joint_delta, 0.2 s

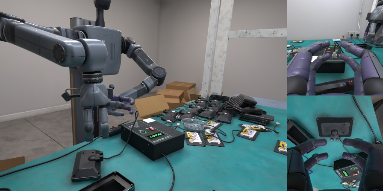R joints 102 70 -114 80 -80 75 43, 636 -437 110, 4 6 -100, -82 57 0, 40, tips 23 -30 156, 22 30 156, -22 30 156, -22 -30 156. L joints 57 7 -117 98 -38 -96 -159, 523 -203 132, 98 -19 2, -19 -98 -1, 29, tips 22 24 176, 22 -24 176, -22 -23 176, -22 26 176. Torso joints 578. Camera 1104 -766 374, -63 74 -22, 75 66 4

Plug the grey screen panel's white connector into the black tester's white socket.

R500500500500500500500501t500499500i500500500m500500500r500500500 L498499499505496489495500t500500500i500500500m500500500r500498500
